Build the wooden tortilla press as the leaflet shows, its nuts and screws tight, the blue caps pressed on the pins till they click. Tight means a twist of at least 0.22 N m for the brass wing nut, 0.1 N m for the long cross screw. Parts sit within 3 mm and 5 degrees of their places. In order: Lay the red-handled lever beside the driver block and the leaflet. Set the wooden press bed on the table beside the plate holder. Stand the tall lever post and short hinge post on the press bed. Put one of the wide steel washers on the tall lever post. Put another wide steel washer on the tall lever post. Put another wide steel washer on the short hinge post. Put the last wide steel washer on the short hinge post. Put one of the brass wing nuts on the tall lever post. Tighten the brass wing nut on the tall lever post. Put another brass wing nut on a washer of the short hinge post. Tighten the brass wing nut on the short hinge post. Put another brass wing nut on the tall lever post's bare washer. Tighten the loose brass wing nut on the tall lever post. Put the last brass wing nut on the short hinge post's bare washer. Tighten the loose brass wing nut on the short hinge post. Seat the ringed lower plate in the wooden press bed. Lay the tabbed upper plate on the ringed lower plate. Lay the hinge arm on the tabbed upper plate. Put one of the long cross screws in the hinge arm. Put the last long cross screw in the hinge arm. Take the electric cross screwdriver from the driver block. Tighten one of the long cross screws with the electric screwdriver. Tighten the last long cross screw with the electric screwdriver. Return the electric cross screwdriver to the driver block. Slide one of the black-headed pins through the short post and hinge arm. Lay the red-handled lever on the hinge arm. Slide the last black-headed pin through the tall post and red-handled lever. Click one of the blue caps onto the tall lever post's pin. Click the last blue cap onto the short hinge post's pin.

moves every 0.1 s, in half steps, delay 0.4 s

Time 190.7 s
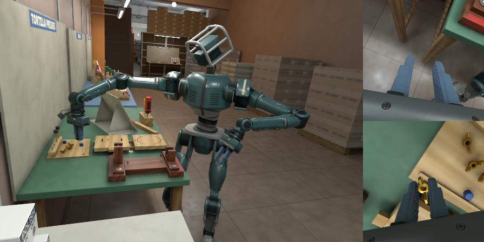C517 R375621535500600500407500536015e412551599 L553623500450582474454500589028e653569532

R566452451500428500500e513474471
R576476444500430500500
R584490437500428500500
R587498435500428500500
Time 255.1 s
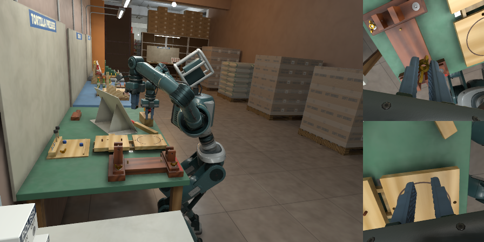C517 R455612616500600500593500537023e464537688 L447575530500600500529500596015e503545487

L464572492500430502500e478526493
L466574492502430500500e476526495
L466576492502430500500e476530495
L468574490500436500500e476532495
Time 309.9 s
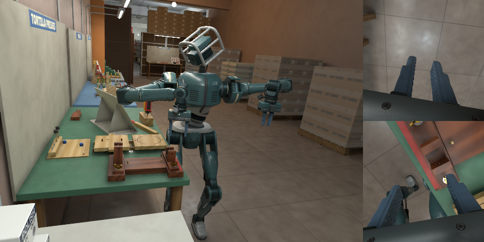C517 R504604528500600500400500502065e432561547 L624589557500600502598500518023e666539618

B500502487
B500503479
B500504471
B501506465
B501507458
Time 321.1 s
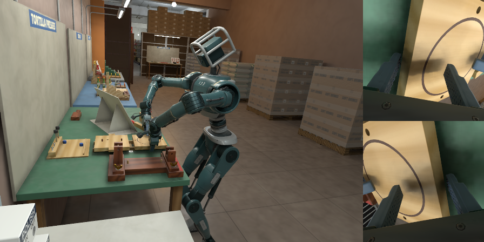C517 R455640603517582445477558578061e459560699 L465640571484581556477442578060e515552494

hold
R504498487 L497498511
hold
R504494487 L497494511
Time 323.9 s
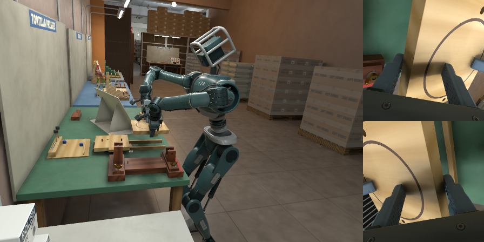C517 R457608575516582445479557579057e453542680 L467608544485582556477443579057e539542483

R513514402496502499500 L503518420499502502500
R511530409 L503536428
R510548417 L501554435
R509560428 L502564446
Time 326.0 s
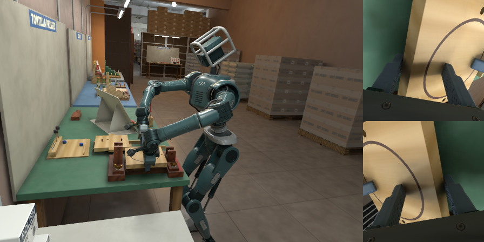C517 R460632531514582445480557580057e459561632 L469632500486582556479442579057e544555481

R506502487 L495508515
R506504487 L495510515
R508504488 L498510514
L496512513
R507502485
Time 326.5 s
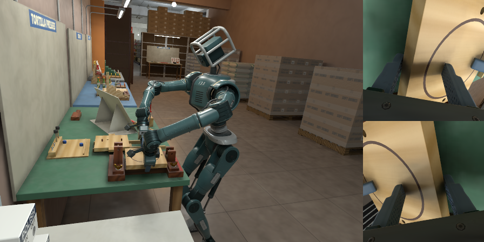C517 R460633531514582445480557580057e459562632 L469633500486582556479442579057e543555481

hold
hold
R506496487 L496502513
R508502488 L496508513
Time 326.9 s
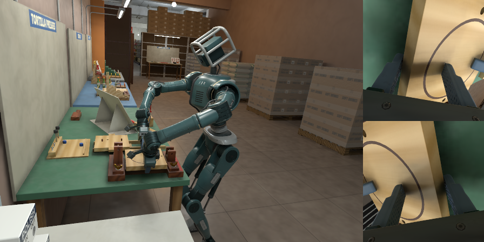C517 R460635531514582445480557580057e460563632 L469635500486582556479442579057e543556481

R506506487 L496512513
R506504487 L496510513
R506500487 L496508513
R506500487
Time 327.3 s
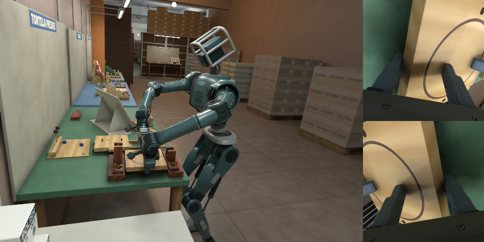C517 R460636531514582445480557580057e460564632 L469636500486582556479442579057e543556481

L496508513
hold
hold
R504500499497500497528 L499508504500502500528
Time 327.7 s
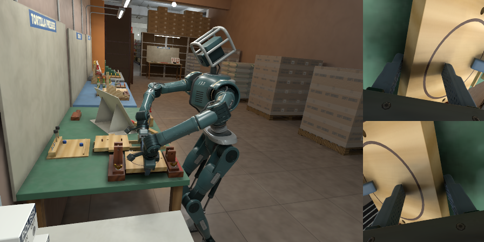C517 R460638531514582445480557580057e460565631 L469638500486582556479442579057e542557481

R502498507 L502506494
R500488508 L503492490
R498472506 L501470496
R499452502 L500450500
R499438502 L502440499
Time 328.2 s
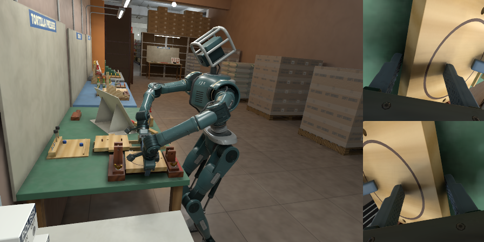C517 R461638531515581444481558579064e460565632 L469638500486581556480442579066e542557481

R499444502 L501444498
R502460501 L500460500
R500482500 L500480500
R500494500
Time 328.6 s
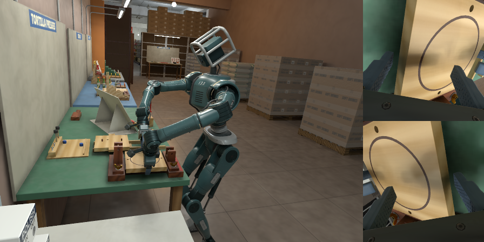C517 R460631532515581444481558579085e458562634 L470631499486582556480442579085e544555481

hold
hold
R500488500500500500473 L500488500500500500473
R500476500 L500476500
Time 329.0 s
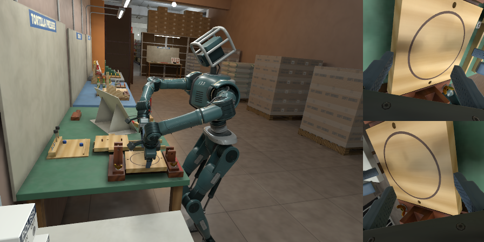C517 R460623532515581444481558579085e457556635 L470624499486582556480442579085e546552480

R500470500 L500470500
R500474500 L502474501
R500484500 L500484500
R500494500 L500494500
hold
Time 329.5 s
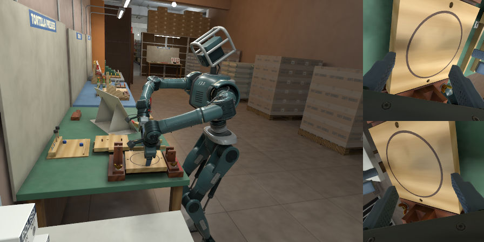C517 R461621532515581444481558579073e457555636 L470622499486582556480442579074e547552480

hold
hold
B506505500
B515513500
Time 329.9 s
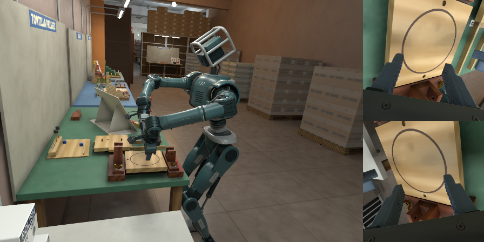C517 R460617532515581444481558579058e457552636 L470618499486582556480442579058e548551480

B524521499
B530527499
B533529499
B531527500
B525521500
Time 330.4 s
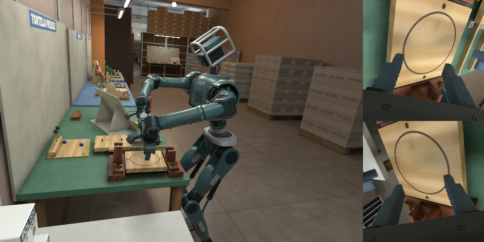C517 R459617530515581443481559579058e455552633 L468617497486582556480443579058e546551477

B516513500
hold
hold
hold
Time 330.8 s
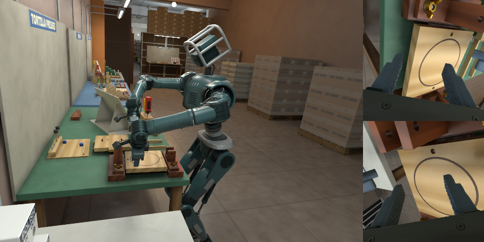C517 R449617514515581444481558579058e446553619 L458618481487582556480442579058e537551462

hold
hold
hold
hold
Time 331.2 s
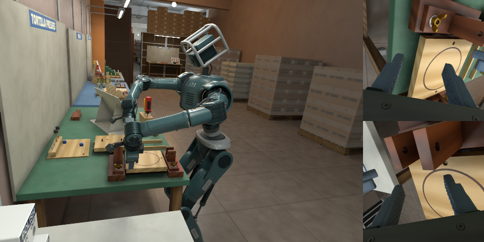C517 R446617510515581444481558579058e443553614 L455618477487582556480442579058e533551458

R492500514503492505500
R482502532507484511500 L499500502
R471504556513474521500 L499500516497494495500
R458504577517462526500 L498500533495484490500
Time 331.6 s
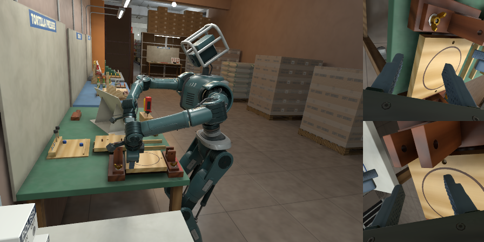C517 R446617510515581444481558579058e443553614 L455618477487582556480442579058e534551458

R450504591520454529500 L497502558493472481500
R448506597520450529500 L497502580491462474500
R445506600522446530500 L496502597488456471500
R444504602525446526500 L494502603488452471500
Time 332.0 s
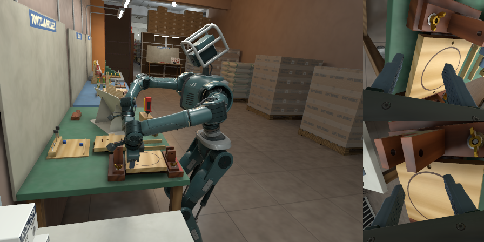C517 R441618519513586452463550579058e442551618 L455618479487583555476444579058e534550458

R443504600527446523500 L492502604488448471500
R443504600528444519500 L487502600486446471500
R445504600526444516500 L470502591485446475500
R444502602527444514500 L452502582486446477500
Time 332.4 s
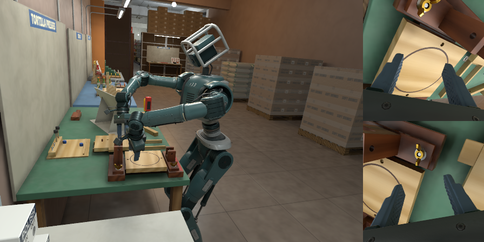C517 R430619540509595470428527564058e439548627 L454619497489589544445457572058e532547458

R445502600528442511500e499486525 L434502572485444479500
R443504598529442507500e501486519 L422500564485444481500
R445504598530444505500 L416500563484444485500
R448508595529448502500 L415500562483444487500
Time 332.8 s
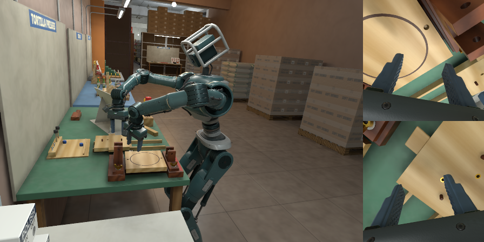C517 R418620562503600492405505532058e438545635 L449619517492595529415478548058e517539465

R457520579525458501500 L417502561483444488500
R467534561519470499500 L420508557482446490500
R480538538510484501500 L436522546485456493500
R490532520504494501500 L454534534490470497500
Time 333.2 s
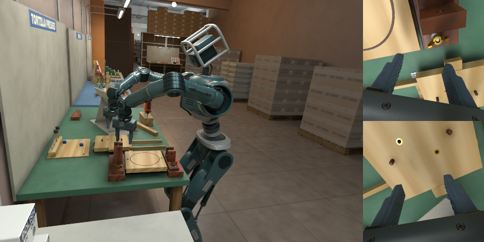C517 R406620583497599513400498491058e438543641 L433619531496599515401494511058e494533483

R498518506 L474538517494484498500
R500506500 L490534505498492499500
L498520499
hold
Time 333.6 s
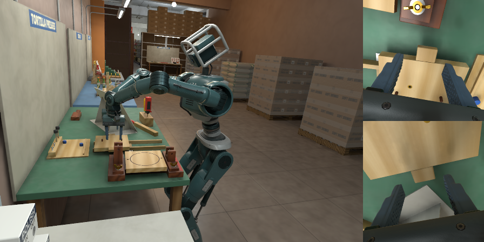C517 R400627595493597523404500472058e438545643 L417622542500600502403500476058e478535505

R500500500
hold
R500502500 L500502500
R499508504 L502516499500502500500
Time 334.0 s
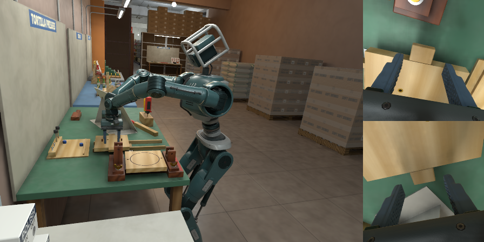C517 R400628595493597524404500471058e438547643 L415628544500600500404500471058e475541511

R498520508 L502532499
R497534511 L502546499e494534500
R498542514 L502554501e495550494
R498540512 L500544500
R497536510 L501532498
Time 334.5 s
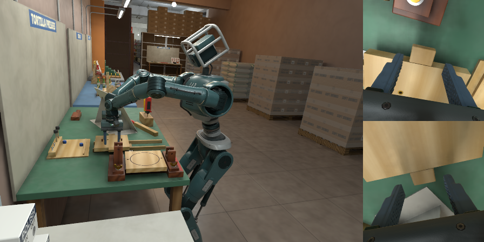C517 R400630596493597524404500471058e437547644 L416630544500600500404500471058e475541511

R498528508 L500514500
R498518506
R499508502
R500502500
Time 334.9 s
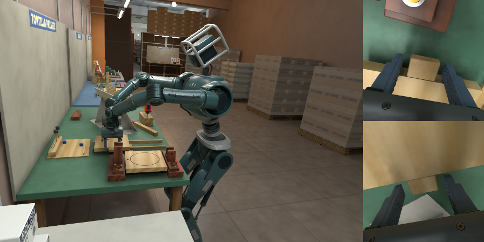C517 R399638598493597524404500471058e437551644 L416640544500600500404500472058e474550511

hold
R500500500500500500473 L498500499500500500473
hold
hold
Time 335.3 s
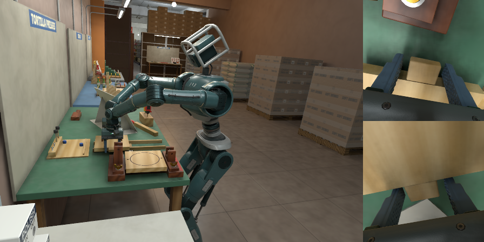C517 R399641599493597524404500471058e437554644 L416641544500600500404500472058e474551511

hold
hold
hold
hold
hold
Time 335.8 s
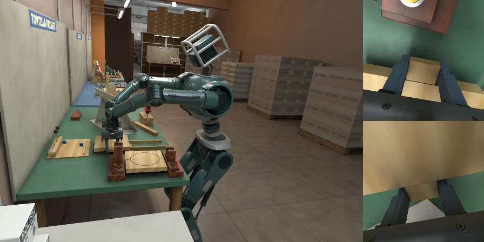C517 R399641599493597524404500471040e437554644 L416641544500600500404500472040e474551511

R500494500 L500494500
R500486500 L500488500
R500474500 L500474500
R500464500 L502464501
R500458500 L502458501
R500458500 L500458500
R501472498 L501472498500502500500
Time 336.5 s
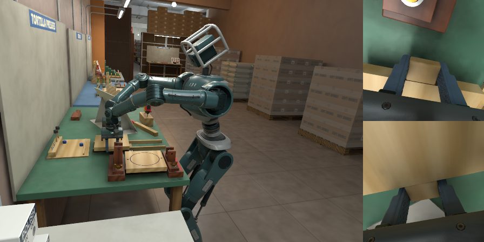C517 R399640599493597524404500471040e437553644 L416640544500600500404500472040e474550511

hold
hold
hold
hold
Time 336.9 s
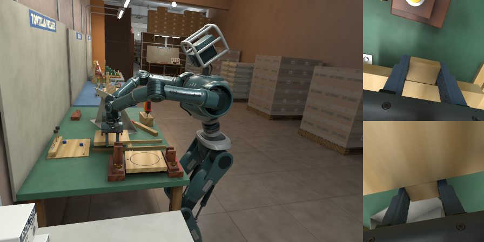C517 R399632599493597524404500471040e437549646 L416632544500600500404500472040e475545509

hold
L501498502
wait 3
R500482500 L502484501
R500464500501502498500 L502466501
R501438498e505466506 L502440501
R502418499e508452509 L502420501
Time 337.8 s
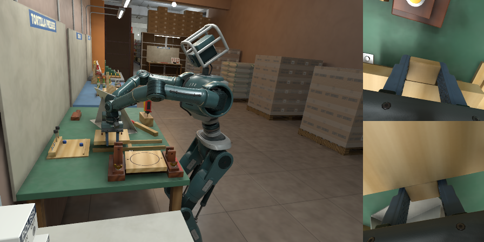C517 R399632599493597524404500471040e437548646 L416631544500600500404500471040e475545509

R503408497 L504410499
R509410492 L511412493
R523428478 L523430478
R541452462 L539454462500504500500
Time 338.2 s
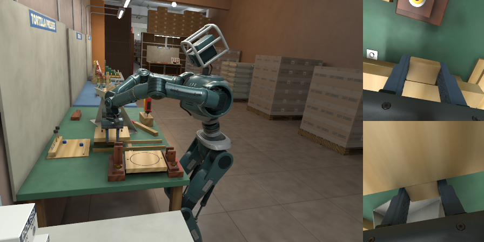C517 R399625599493597524404501471040e438545647 L416625544501600500404501471040e476541508

R556474446 L554478445
R567488437500502500500 L565490436
R573496432 L571498431
R573498430498502499500 L571498430498504499500
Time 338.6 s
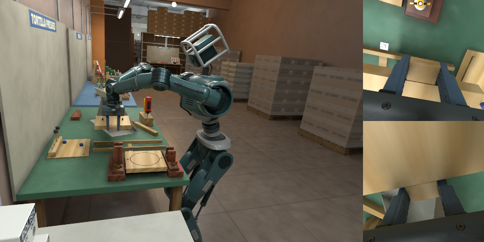C517 R401608597493597524404500471040e440535648 L418607542500600500404500471040e480531504

R571498431e507490448 L569500431498504499500
R570498433 L571500431
R573498432500502500500 L571500430498504499500
R573498432 L571500430e578520436
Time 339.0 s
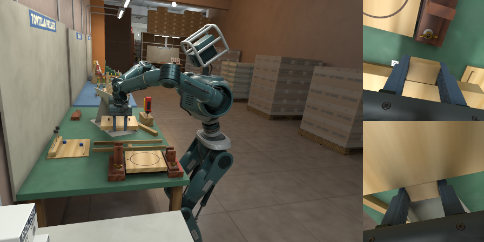C517 R414605584493597524404500472040e440533641 L431605529500600500404500472040e491525490

R573498432 L571500430499504498500e582536435
R571498431498502499500 L569498431499504498500e587540440
R570498433 L569498431e588544449
R568502435 L568502433e590546458
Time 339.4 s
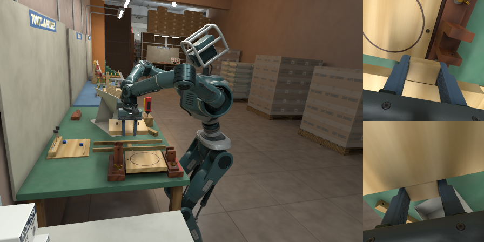C517 R430605569494597524404500473040e442531629 L446605514499600500404499473040e506524476

R562512441 L562514439
R550526452500502500500 L550528450500504500500
R532550470 L531550467e538544486
R515570486 L515570484
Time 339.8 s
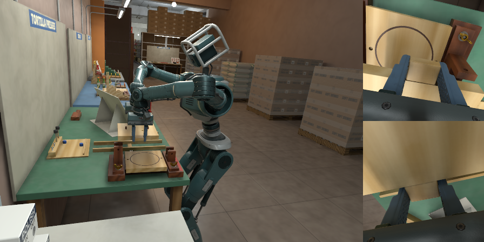C517 R445605555494597524403501474040e447531615 L461604499500600500403500474040e525532463

R504578495 L506576493
R500572500 L501570498
R498552501 L500550500e483520501
R498532501 L500532500e492518500
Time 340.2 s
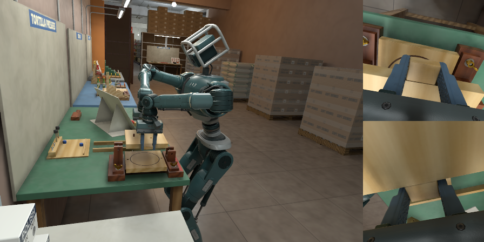C517 R456610544494597524403501475040e451536603 L472611489499600500403500475040e539542458

R498514501 L500514500e498512499
hold
hold
hold
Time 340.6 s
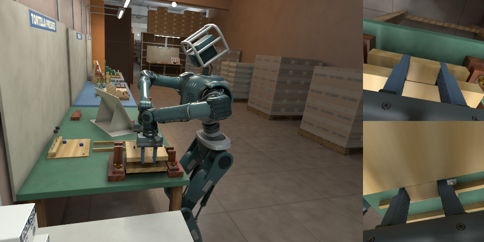C517 R457625543495597524403501475040e451544600 L472625488500600500403500475040e537547458

R495504503 L498504501
R495510503 L496510501
R493514502 L496514501
R493518502 L496518501
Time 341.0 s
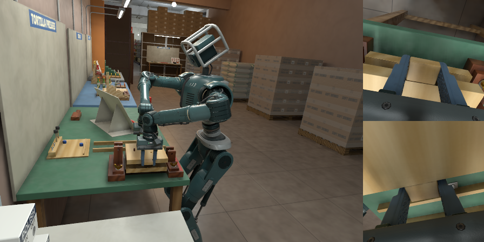C517 R457627543495597524403501475040e451545600 L473627488500600500403500475040e537548457

R496518501 L498518501
R498516501 L498516499
R498512501 L498510499
R498508501 L499506502
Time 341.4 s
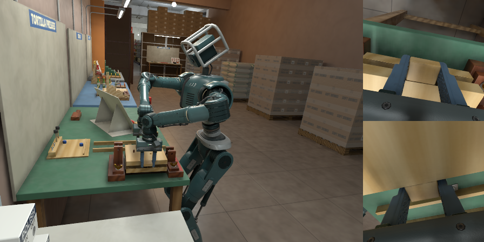C517 R457630544494597524403501475040e451547600 L472630488500600500403500475040e536549458

L499502502
hold
hold
L500498500500500500500
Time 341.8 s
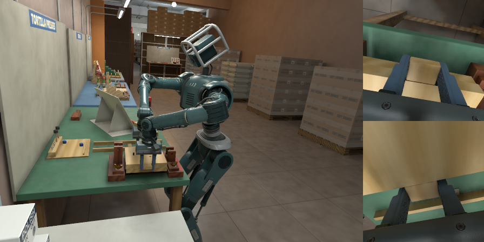C517 R457633543495597524403501475040e452549599 L472633488500600500403500475040e535550458

hold
hold
hold
R499502502500500500516 L500500500500500500516
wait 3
R500496500 L498496501
R499488502 L498488501
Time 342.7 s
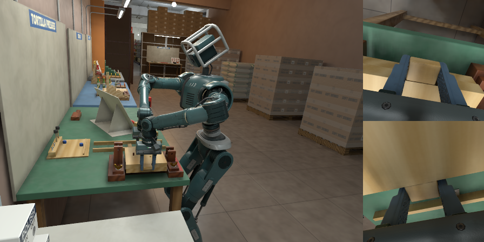C517 R456633543494597524403501475040e451549599 L472633488500600500403500475041e535550458

R499474502 L499476502500502500500
R502458501 L499460502
R502444501 L500446500
R500442500 L500442500
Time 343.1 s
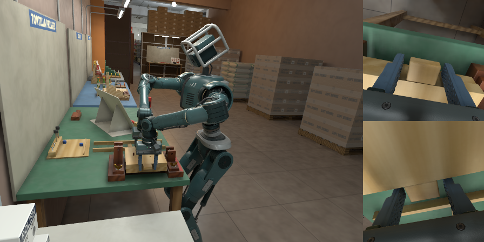C517 R456633544495597524403501475056e451549599 L472633488500600500403500475056e535550458

R500446500 L500448500
R500460500 L500462500
R498474506500500500522 L500476500
R497484516 L502490501
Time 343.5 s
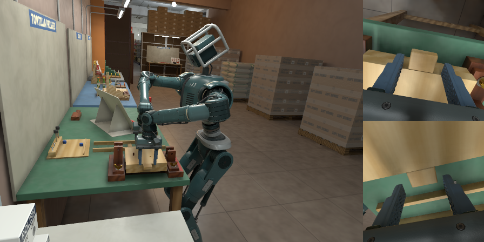C517 R456625544494597524403501475056e451544601 L472625488500600500403500475056e537548457

R494486534
R490480555 L500500500
R486474575
R484470587
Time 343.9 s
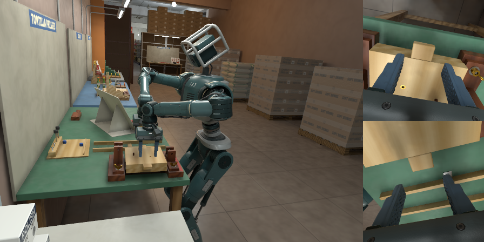C517 R456616544494597524403501475056e451539603 L472616488500600500403500476056e539546457

R483468591
R485468585
R487474571e494472569
R491482552
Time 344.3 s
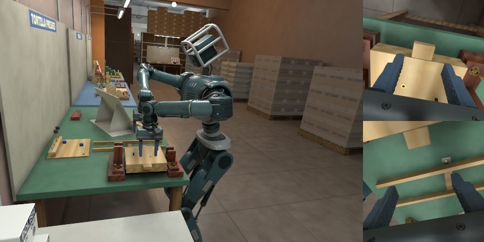C517 R454612555494597523403500475078e446534613 L472616488500600500403500476056e539546457

R494488534
hold
hold
hold
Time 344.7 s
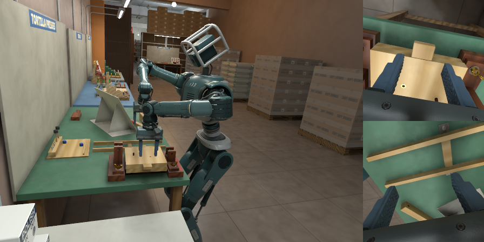C517 R451605573495597523403501475078e443528631 L472616488500600500403500476056e539546457

R500500500
hold
L498500499
hold
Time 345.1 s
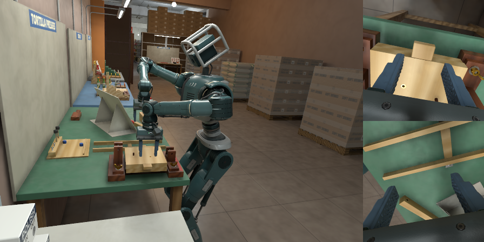C517 R450604577495597523403501475078e443526635 L472616488500600500403500475056e539546457

L498500499
hold
hold
hold
B499499501
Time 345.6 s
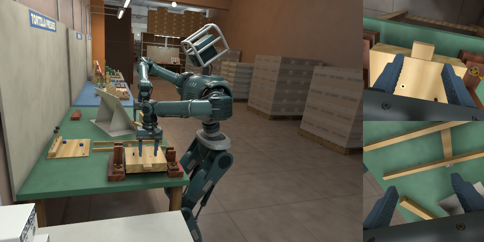C517 R450604577495597524403501475078e443526635 L472616488500600500403500475056e539546457

B498497503
B497495506
B495492508
B493489511
B492487513
B491485515
B490482518
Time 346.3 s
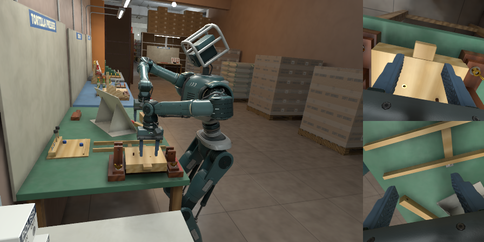C517 R451604578495597524403501474078e443526636 L473616489500600500403500475056e540546459

B488480521
B487478523
B485476524
B484473527
